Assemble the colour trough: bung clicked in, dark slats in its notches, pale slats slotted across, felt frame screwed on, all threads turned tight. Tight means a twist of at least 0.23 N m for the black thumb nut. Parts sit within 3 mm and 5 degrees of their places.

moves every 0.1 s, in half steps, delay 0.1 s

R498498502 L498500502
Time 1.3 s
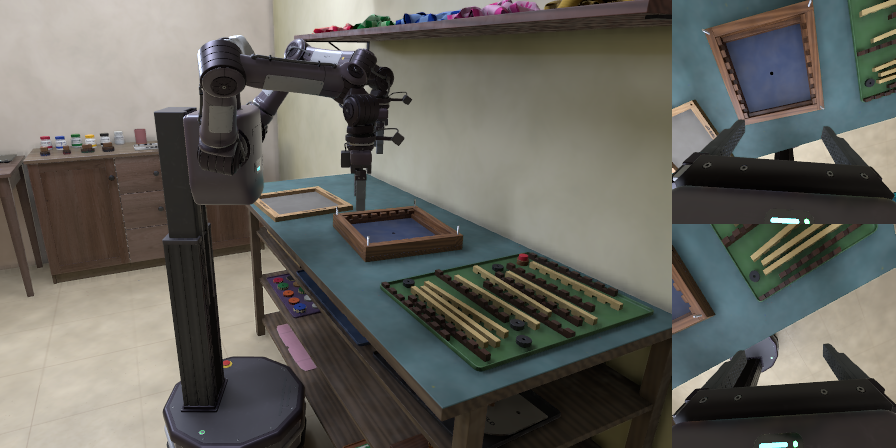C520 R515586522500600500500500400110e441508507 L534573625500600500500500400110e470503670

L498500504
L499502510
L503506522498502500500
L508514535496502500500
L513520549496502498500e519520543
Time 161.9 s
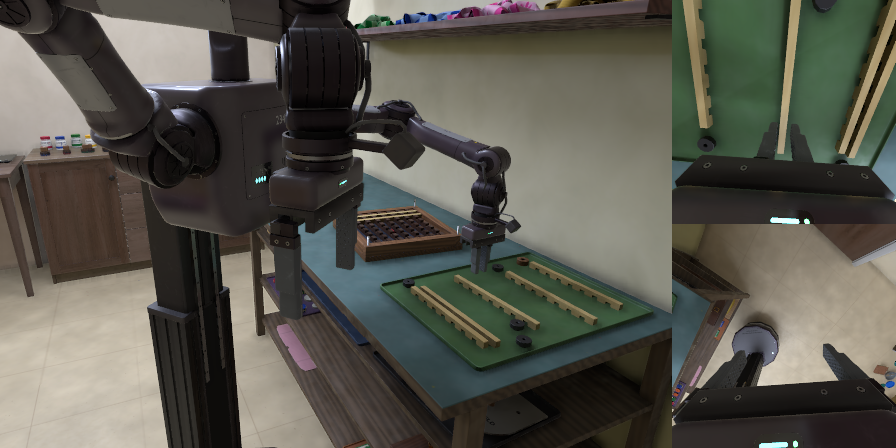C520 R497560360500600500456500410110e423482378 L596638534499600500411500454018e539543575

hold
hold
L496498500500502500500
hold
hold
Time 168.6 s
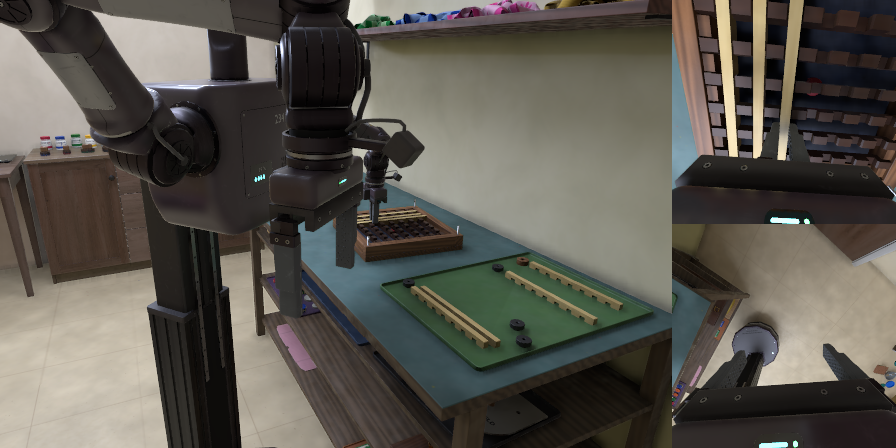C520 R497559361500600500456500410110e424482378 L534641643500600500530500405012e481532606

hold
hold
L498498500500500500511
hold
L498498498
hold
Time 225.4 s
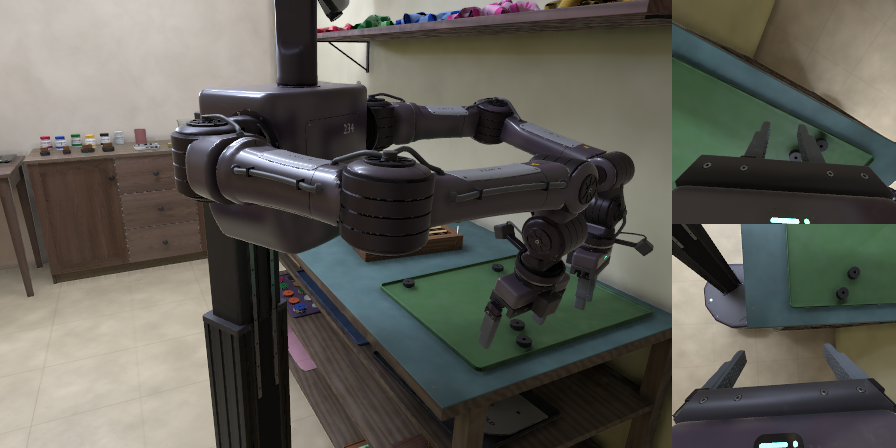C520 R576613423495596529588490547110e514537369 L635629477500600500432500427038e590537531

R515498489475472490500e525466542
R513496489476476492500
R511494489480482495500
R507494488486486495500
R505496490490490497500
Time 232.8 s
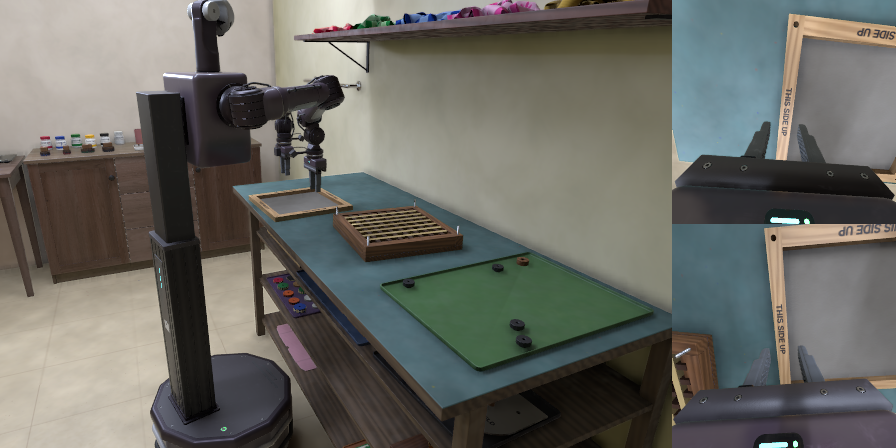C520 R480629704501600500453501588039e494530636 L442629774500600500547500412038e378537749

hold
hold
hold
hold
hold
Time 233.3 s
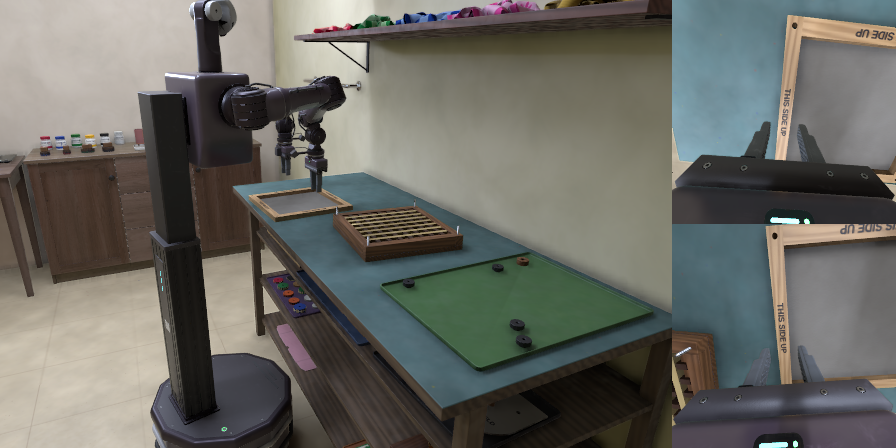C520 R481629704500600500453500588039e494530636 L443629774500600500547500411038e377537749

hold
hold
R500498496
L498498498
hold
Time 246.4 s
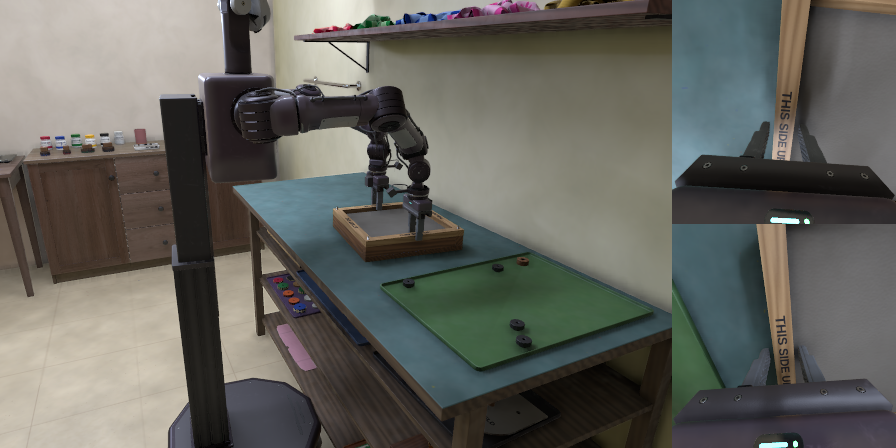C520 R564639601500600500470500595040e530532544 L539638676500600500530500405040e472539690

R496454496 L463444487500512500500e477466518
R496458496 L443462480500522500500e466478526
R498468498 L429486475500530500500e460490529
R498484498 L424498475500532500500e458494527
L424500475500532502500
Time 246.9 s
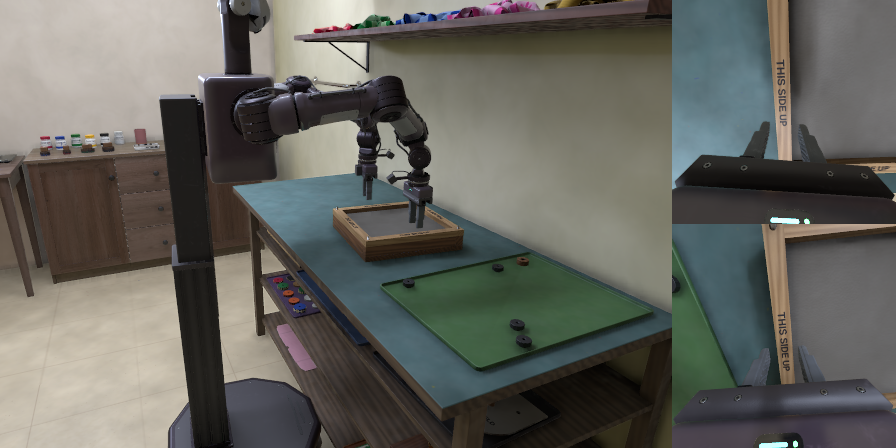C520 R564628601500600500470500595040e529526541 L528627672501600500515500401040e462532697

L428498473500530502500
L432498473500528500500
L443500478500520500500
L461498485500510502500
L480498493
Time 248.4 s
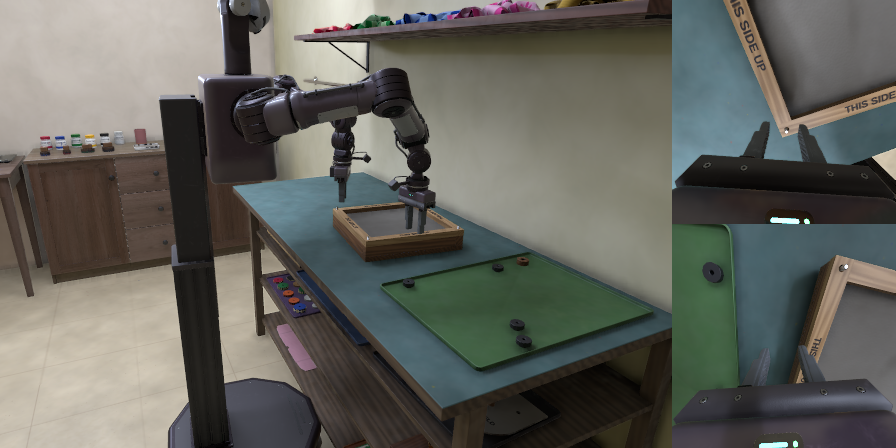C520 R560627583500600501438500578042e530521524 L507627665500600500487500401040e450532704

R480500412500430500500e487510421
R480500412500432500500e481504423
R480502412500432500500e477508424
R478504412500432500500e473518424
R480510414500436500500e469524426
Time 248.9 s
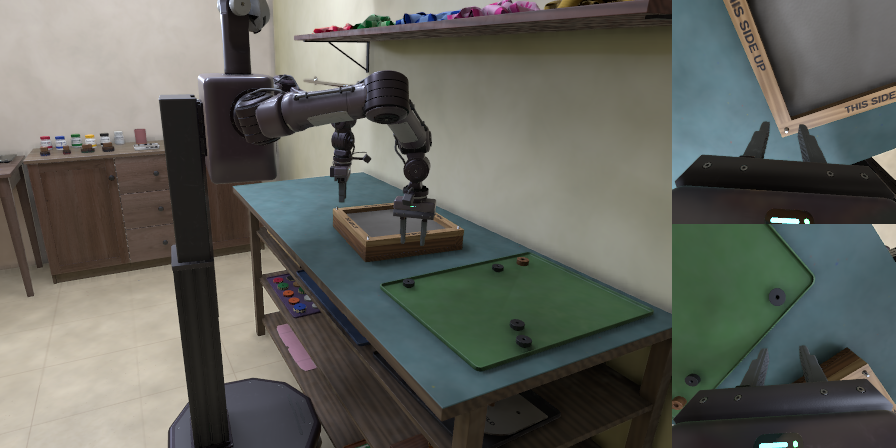C520 R555628559500600501403500523043e525522500 L507627665500600500487500401040e450532704

R483536429500456500500e476540444
R487560449498478500500e490546473
R494558474e500540494
R498542494e506530504
R498522502e506518506
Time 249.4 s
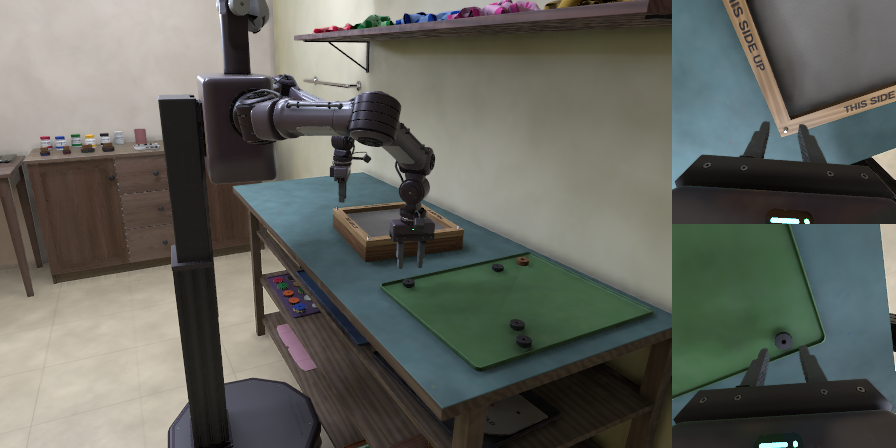C520 R551639542500600500401500489043e519532487 L507627665500600500487500401040e450532704

Re504508506
hold
hold
hold
hold
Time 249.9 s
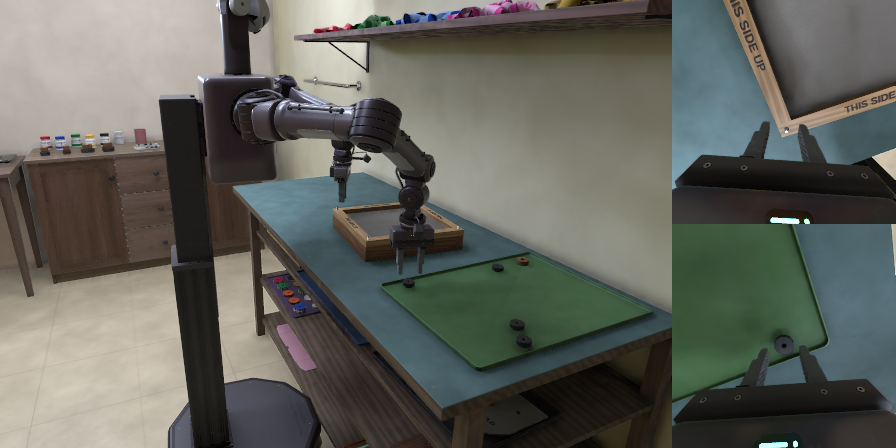C520 R551642543500600500401500489043e519534487 L507627665500600500487500401040e450532704

hold
R498500502
hold
R498498502
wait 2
R498514498
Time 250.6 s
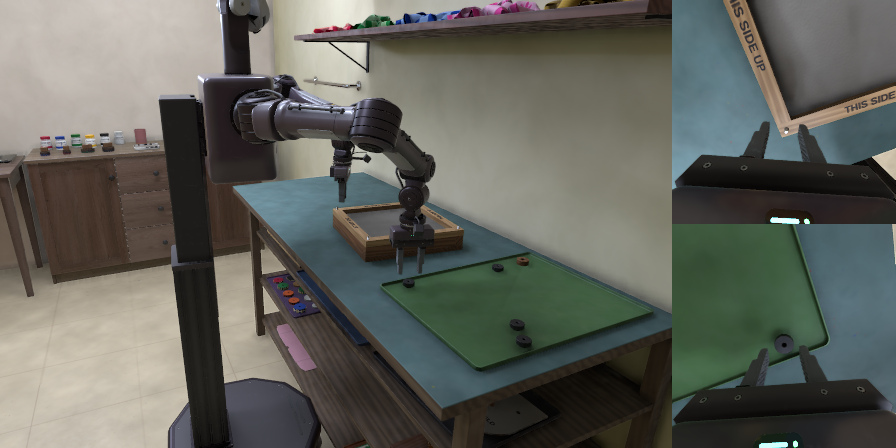C520 R551642543500600500401500489043e519534487 L507627665500600500487500401040e450532704

R498530498
R498534500
R500528500
R498522500
R498516498
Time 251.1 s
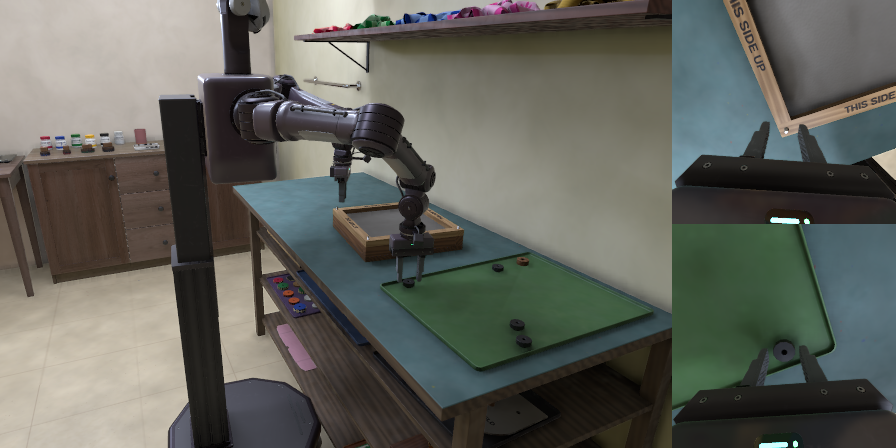C520 R551648543500600500401500489043e521537489 L507627665500600500487500401040e450532704

R498508500
hold
R498498500
R498498500500500500460
R498498500500500500460
R498498500500500500460
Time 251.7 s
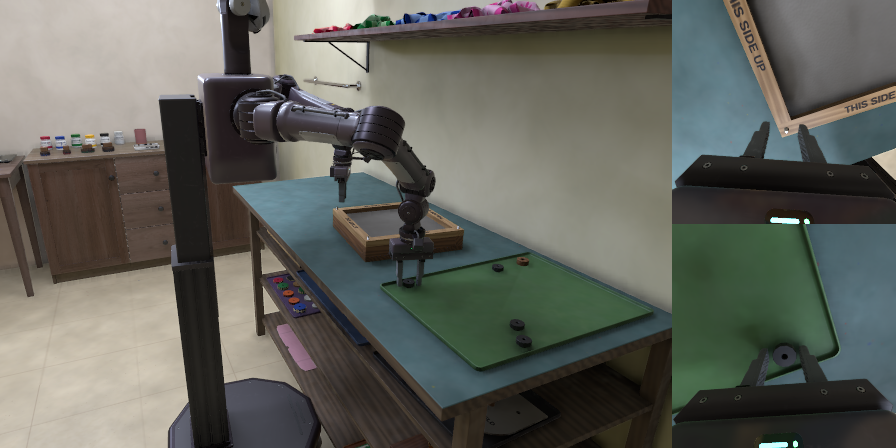C520 R551651543500600500401500489043e521539490 L507627665500600500487500401040e450532704

hold
R498498498500500500467
hold
hold
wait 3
R498482500
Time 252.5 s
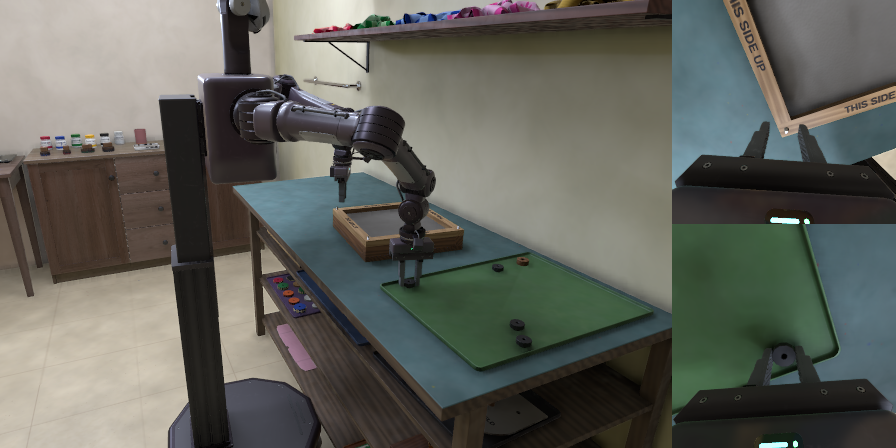C520 R551651543500600500401500489032e521539490 L507627665500600500487500401040e450532704

R498460500
R498436500
R496418504500498500500
R487410521500490500500
R475418542500480500500
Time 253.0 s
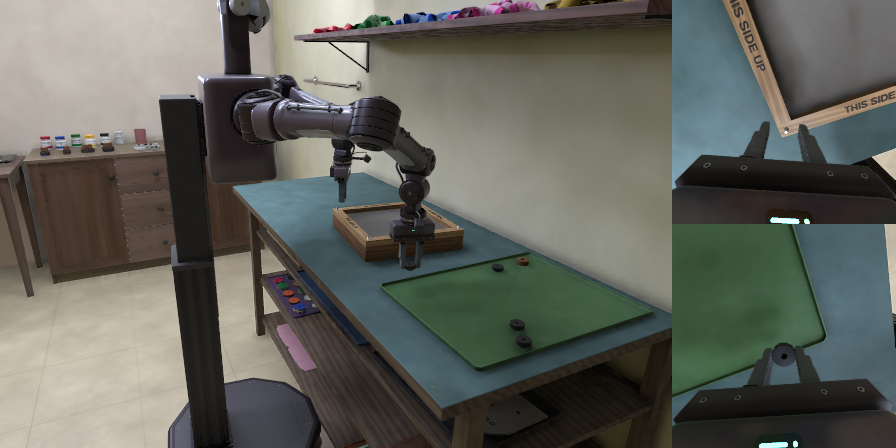C520 R551636544500600501401500487032e519533486 L507627665500600500487500401040e450532704

R468448564500462500500e521474540
R461480578498444500500e532482558
R458496583498436500500e535488571
R458500583500436500500e531490572
R458498581502436500500
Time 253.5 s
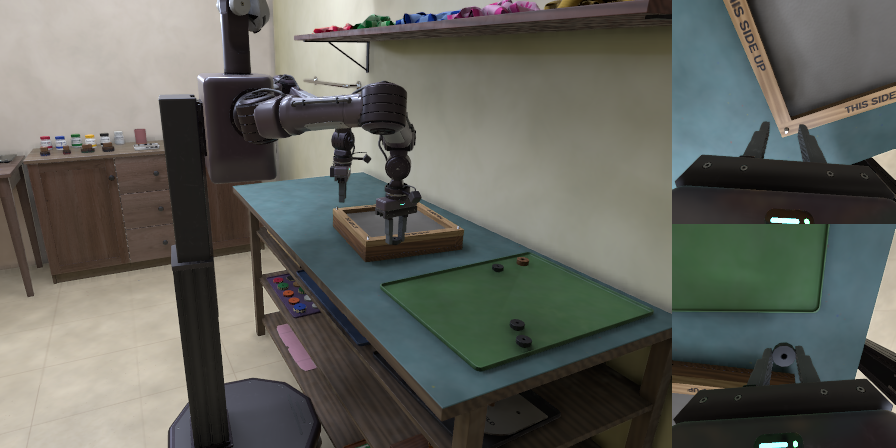C520 R542627563500600499417500444032e524527496 L507627665500600500487500401040e450532704

R457498579502438500500
R459500577502448500500
R463506570500460500500
R475512550500478500500
R484514529
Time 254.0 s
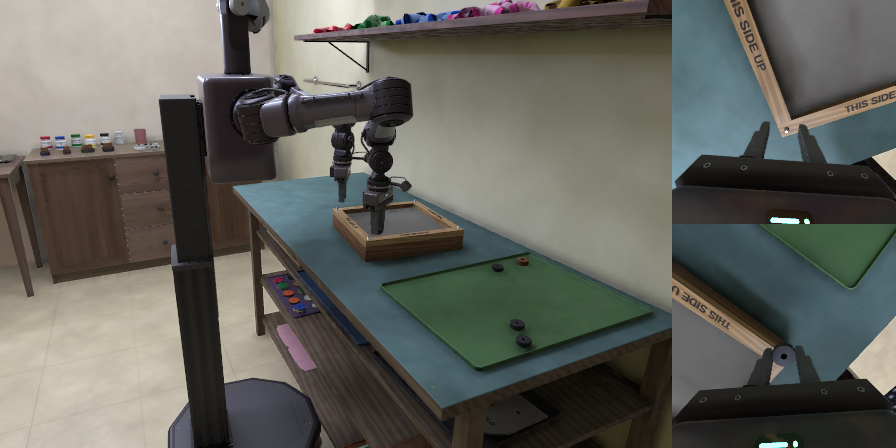C520 R531628584500600500453500412032e530526516 L507627665500600500487500401040e450532704

R491508511
hold
hold
hold
hold
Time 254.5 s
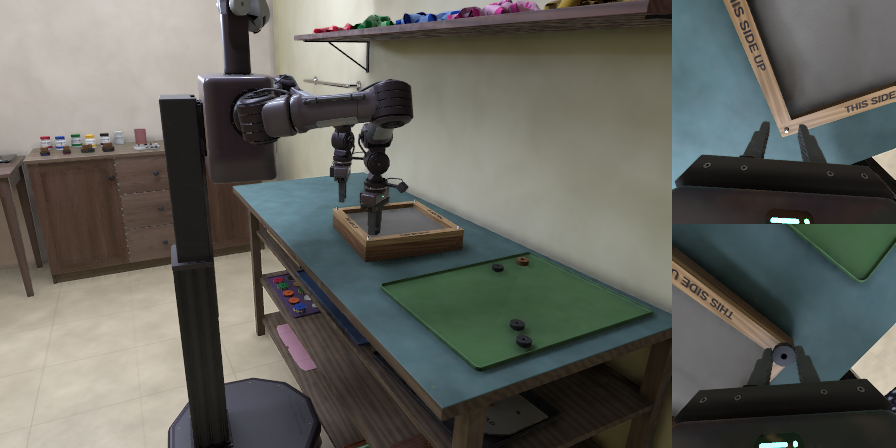C520 R530629587500600500453500412032e530527520 L507627665500600500487500401040e450532704

hold
hold
R498500496
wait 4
R494500502
R488500503
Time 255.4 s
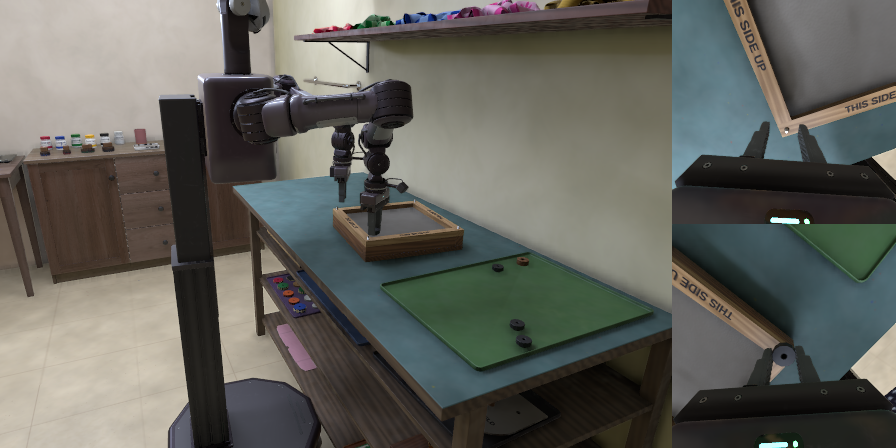C520 R530629587500600500453500412032e530527520 L507627665500600500487500401040e450532704

R486500503
R488500503
R490500503
R490502501
R490504501
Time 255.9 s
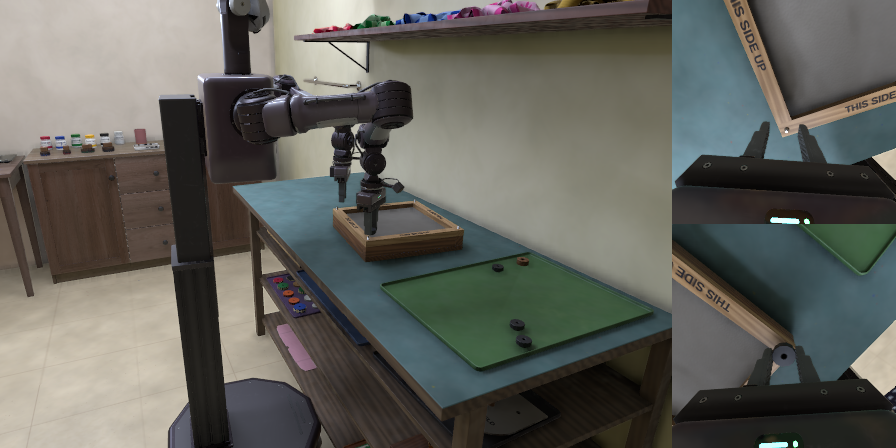C520 R527630588500600500453500412032e531528522 L507627665500600500487500401040e450532704

R490506501
R494508500
R496508498
R498508498
R498508498
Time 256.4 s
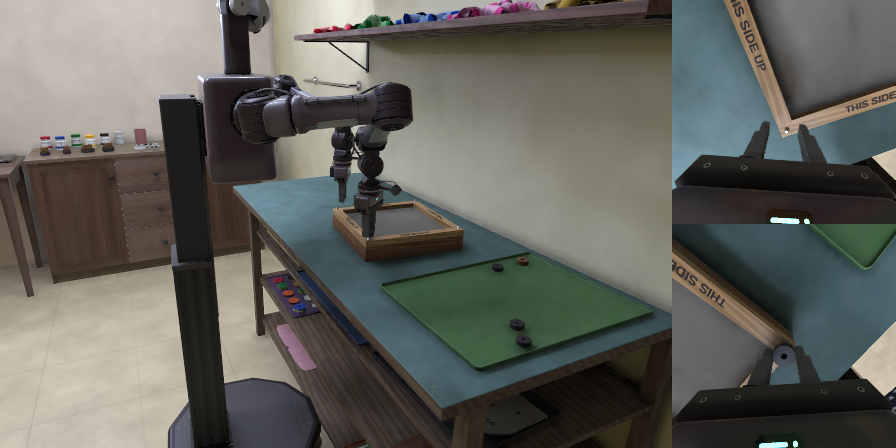C520 R526632589500600500453500412032e531529523 L507627665500600500487500401040e450532704

hold
hold
R498498498
hold
R498498498500506500505
R498498498500544500500
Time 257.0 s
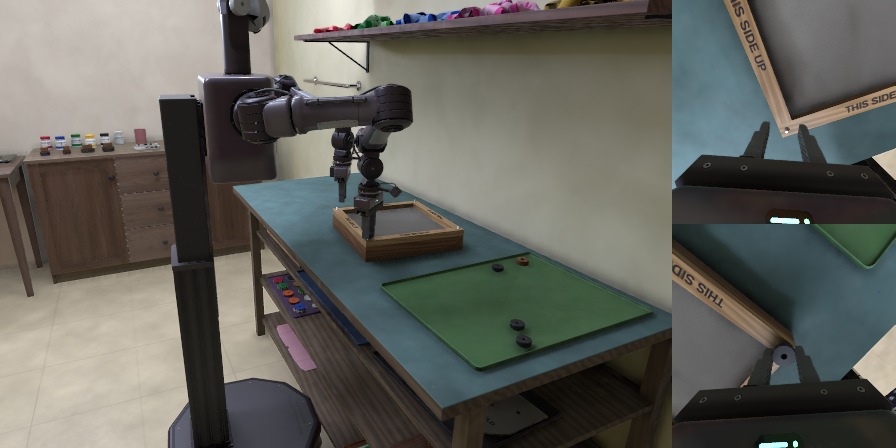C520 R526633589500600500453500412032e531530523 L507627665500600500487500401040e450532704

R500498498500586500500
R500498498500604500500
R500498498500606500500e500520494
R500498498500606500500
R500498498500606500500
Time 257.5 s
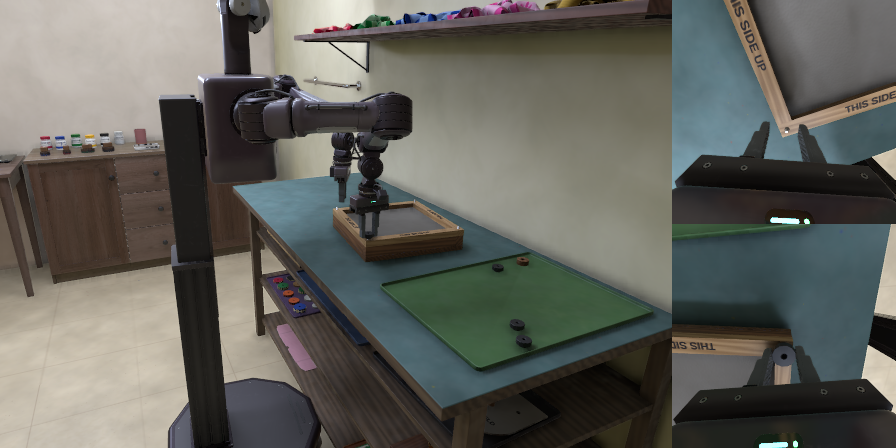C520 R526633589500600500410500457032e531535522 L507627665500600500487500401040e450532704

R500498498500606500500e500506498
R500498498500606500500e502494504
R500498498500606500500
R498498498500606500500e502498502
R498498498500606500500
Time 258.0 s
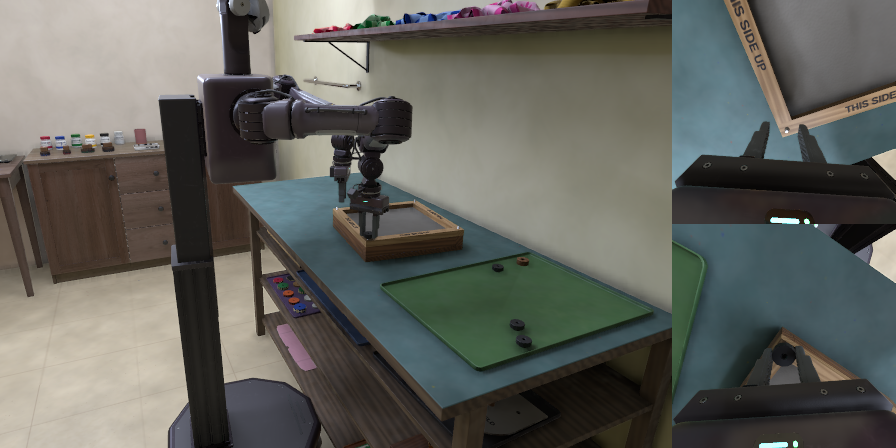C520 R526633589500600500422500562032e531538521 L506627665500600500487500401040e450532704

R498498498500606500500e502502502
R498498498500606500500e502492504
R498498498500606500500
R498498498500608500500e502500502
R498498498500608500500e502494504
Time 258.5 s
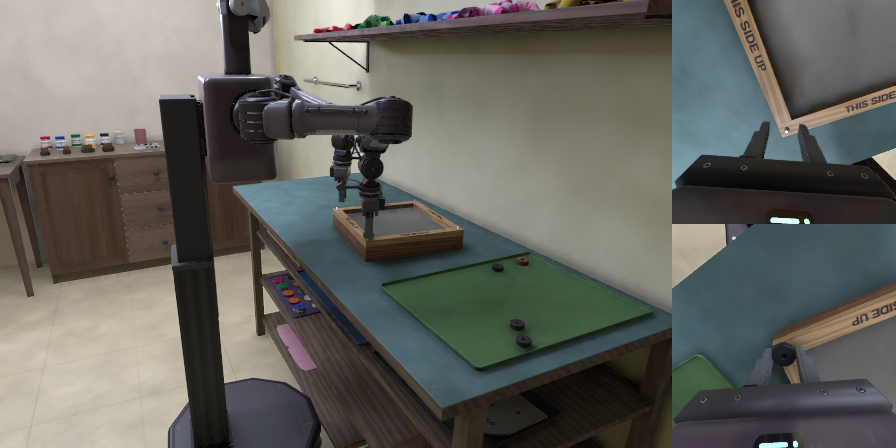C520 R526633589500600500502500600032e531537521 L507627665500600500487500401040e450532704

R498498498500606500500
R498498498500606500500e502500502
R498498498500606500500e502496504
R498498498500606500500e500506500
R498498498500606500500e502498502
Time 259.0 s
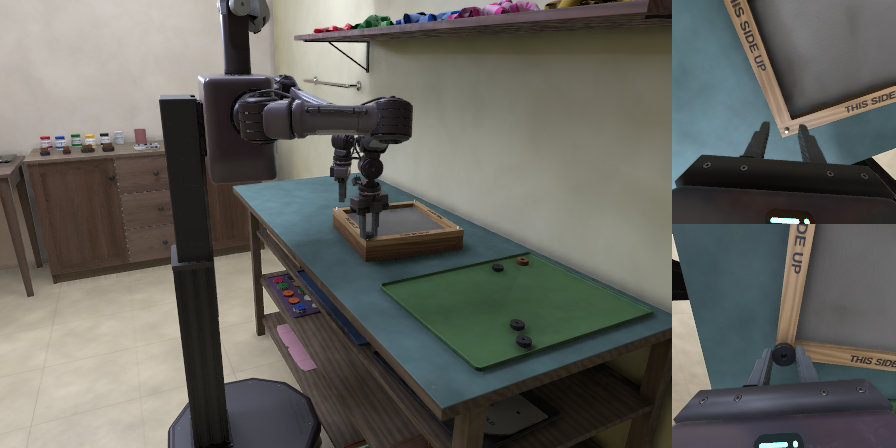C520 R526633589500600500591500542032e531537521 L507627665500600500487500401040e450532704

R498498498500606500500
R498498498500606500500e502500502
R498498498500608500510e502494504
R498498498500606500506
R498498498500592500500
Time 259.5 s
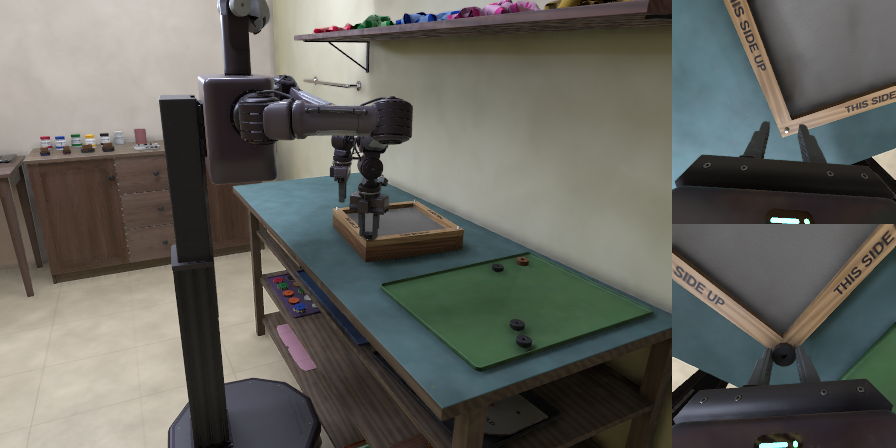C520 R526633589500600500583500445032e531537521 L507627665500600500487500401040e450532704

R500498498500516500500e500502502
R498498498500434500500
R498496498500396500500e501474510
R498498498500390500500
R498500500502390500500
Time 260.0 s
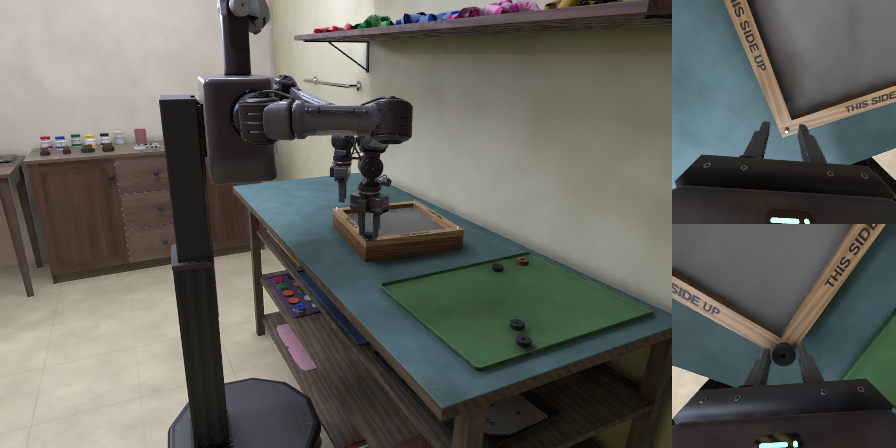C520 R526633589500600500587500451038e531536521 L507627665500600500487500401040e450532704

R498500498500390500500e499478512
R500498496500392500500 Le504498498
R498498498500392500500
R498498500502390500500
R496500498500390500500e499476512
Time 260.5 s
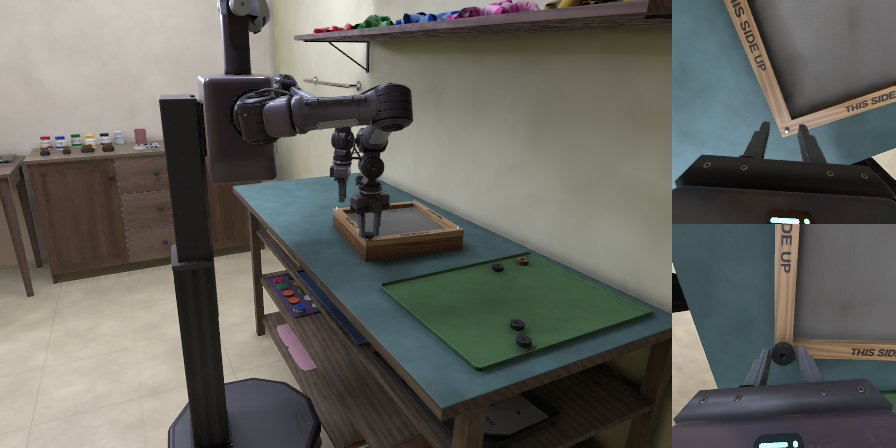C520 R526633589500600500586500551038e531529524 L507627665500600500487500401040e450531704

R498498498500392498500
R498498498500392500500e497472514
R498498498500390500500
R500498498502390500500e493472518
R498500498502390500500
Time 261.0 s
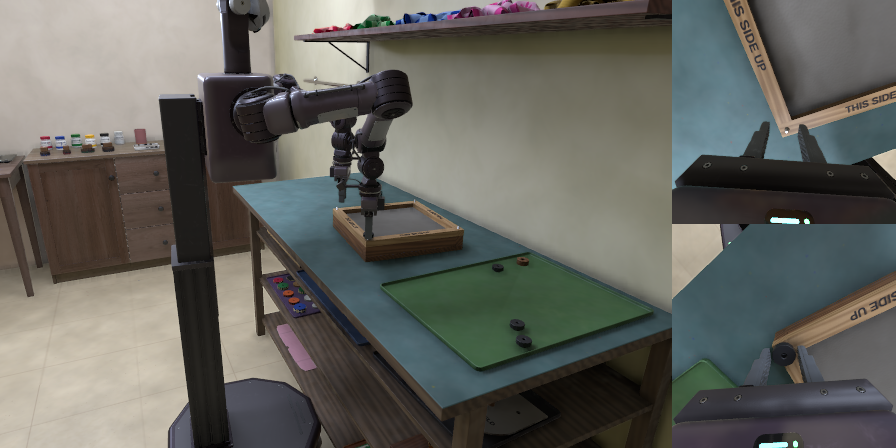C520 R526633589500600500509500600038e530522527 L507627665500600500487500401040e450531704

R498498498500392500500
R498498498500392500500e497488512
R500498498502392500500e500498502
R498500496502392500500e502506496
R498500496500390498500
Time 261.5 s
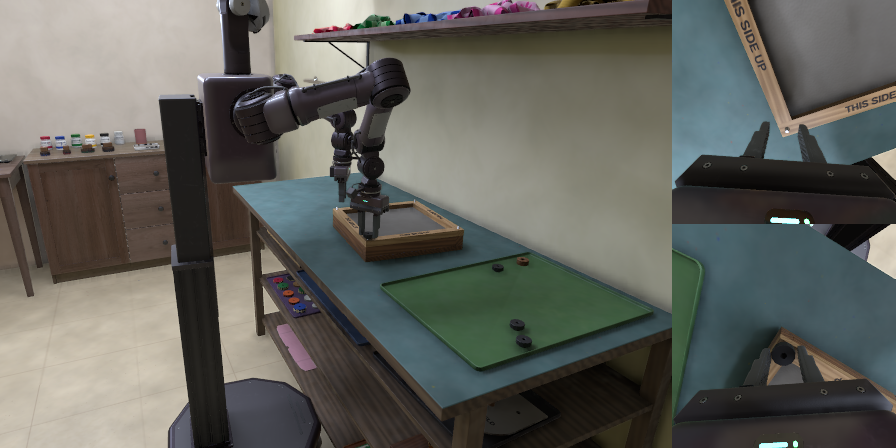C520 R526633589499600500413500549038e529517530 L506627665500600500487500401040e450531704

R498500498500390498500e500500504
R498498500500392500500e502508498
R498498498500392500500e502506496
R500498496500390500490
R498500498500390500500e497488510
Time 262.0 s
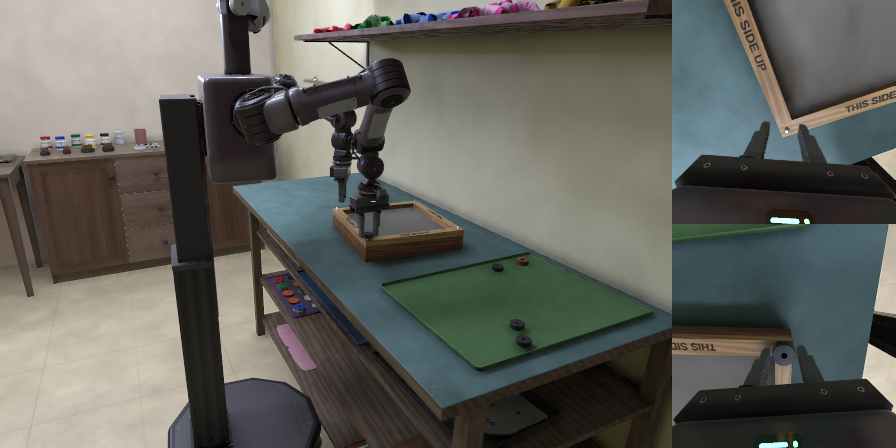C520 R526633589500600500414500450038e529517530 L507627665500600500487500401040e450531704

R498498498500398500500
R498498498500438500500
hold
hold
hold
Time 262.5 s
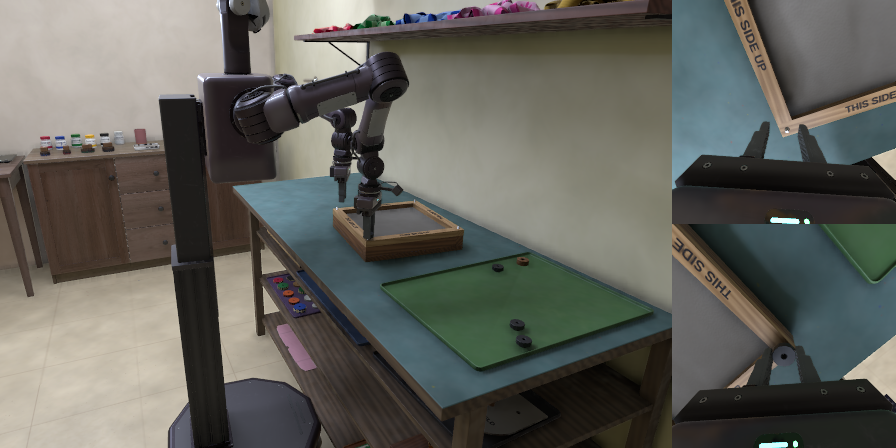C520 R526633589500600500466500406032e528514533 L506627665500600500487500401040e450531704

R498500498500500500494
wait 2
R498500498502544500500
R498500498500590500500
R498500498500606500500
R498500498502606500500e507530482
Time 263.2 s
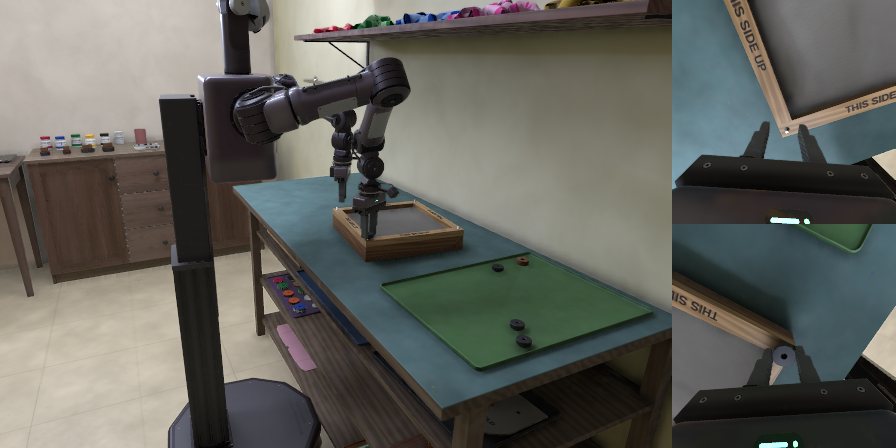C520 R526633589500600500430500429032e529516531 L507627665500600500487500401040e450531704

R498500498502606500500
R498500498500608500500
R498500498500608500500
R498500498500606500500e505526488
R500500498500606500500
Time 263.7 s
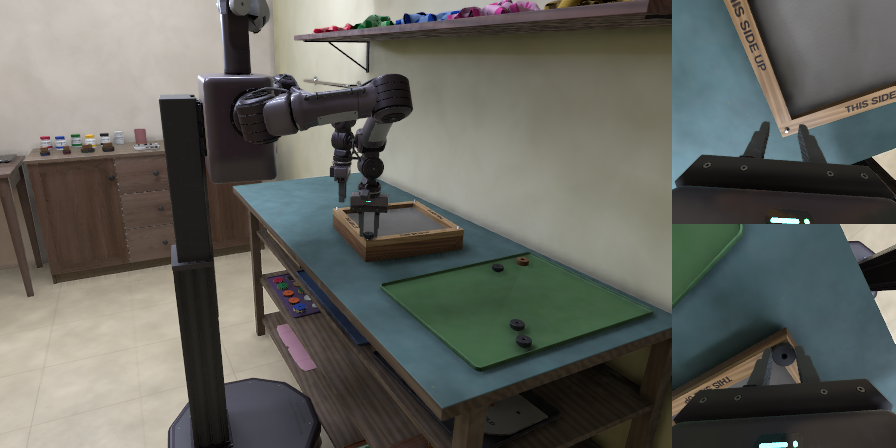C520 R526633589500600500401500513032e530525526 L507627665500600500487500401040e450531704

R500500498500606500500
R500500498500606500500e503522490
R500500498500608500500
R500500498500606500500
R500500498500606500500
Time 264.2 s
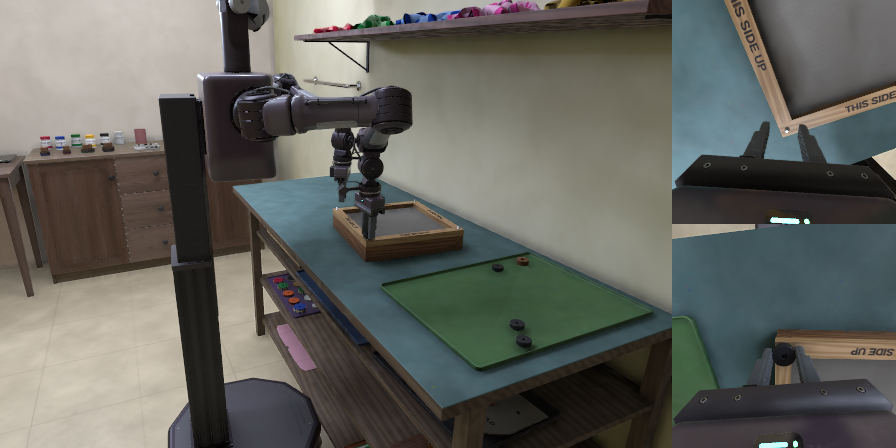C520 R526633589500600500469500595032e531531523 L506627665500600500487500401040e450530704

R500500498500608500500e500520496 Le502500498
R500500498500608500500
R500500498500606500500
R500500498500606500500e502504504
R500500498500606502500e504496504 Le506506498
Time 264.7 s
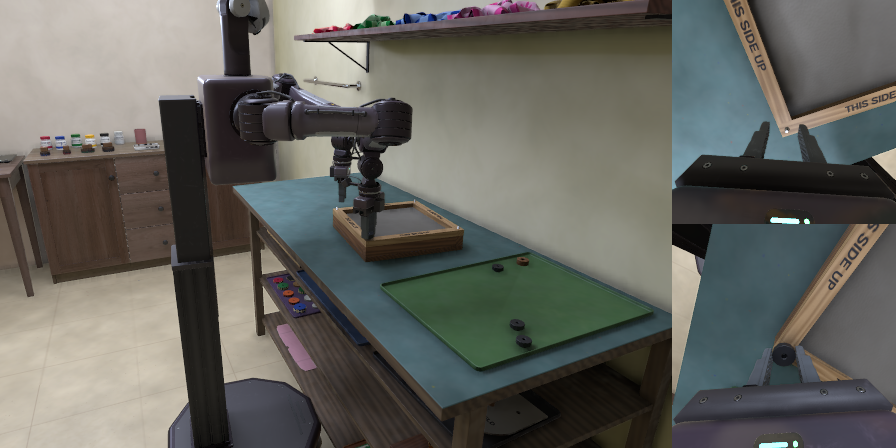C520 R526633589500600501565499576032e531538520 L507627665500600500487500401040e450530704

R500500498500606502500e502502504
R500500496498608500500e502496506
R500500496498606500500
R498500496500606502500e502502504
R498500496500606500510e502494504
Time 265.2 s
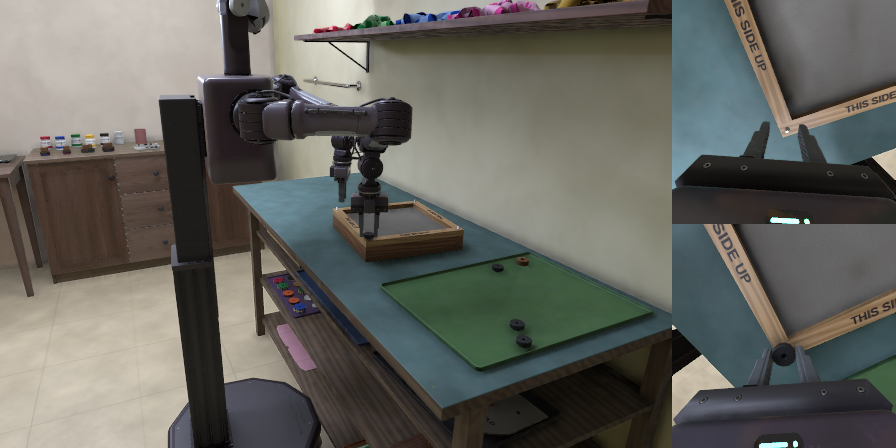C520 R526633589500600500599500485032e531537521 L507627665500600500487500401040e450531704

R498500498500606500506
R498500498500592502500
R498500498500516500500e500504502
R498498498500434500500
R498498498502396500500e501474508 Le504502498
